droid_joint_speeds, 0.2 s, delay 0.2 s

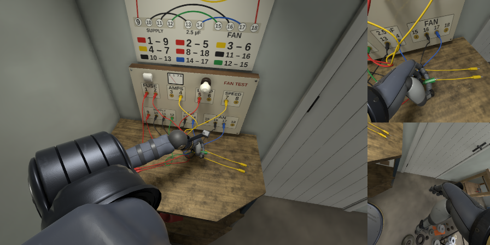R joints -9 4 -6 139 0 -100 1, 360 -193 160, -14 -6 -99, 98 10 -14, 96, tips 15 -12 123, 21 106 124, 4 106 125, -13 107 122, -28 104 102. L joints -14 38 -2 112 24 -57 72, 455 327 74, 20 -47 -86, -74 -65 19, 1, tips 17 -35 106, 19 -57 107, 7 -44 63, -10 -43 56, -22 -42 51. Torso joints 816. Base. Head 49 46. Camera 103 61 729, 46 53 -72, 76 -65 0

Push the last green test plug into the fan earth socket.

[0.01, 0.00, 0.00, 0.00, 0.00, -0.02, 0.00, 0.00, 0.000, 0.000, 0.000, 0.000, 0.000, 0.000, 0.000, 0.000, 0.000, 0.000, 0.000, 0.000, 0.000, 0.000, 0.000, 0.34, -0.41, 0.06, -0.06, -0.58, -0.71, 0.77, 1.00, 0.000, 0.002, 0.000, -0.002, -0.005, 0.006, 0.000, 0.000, 0.000, 0.000, 0.000, 0.000, 0.000, 0.000, 0.000, -0.003, 0.000, 0.000, 0.00, 0.00, 0.00]
